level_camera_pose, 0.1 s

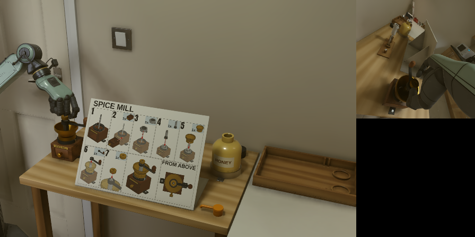R -404 691 1456, 3 100 -2, 82 -4 -57, 24, tips 23 25 130, 23 84 131, 8 53 80, -13 51 71. Base. Camera 848, 1 43 90, 100 -2 0
R399673614503600498582496443024t500500500i500500500m500500500r500500500 B500500500

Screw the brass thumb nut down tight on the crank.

R399671614503600498587496451036t497491508i498510506m500500507r500499506
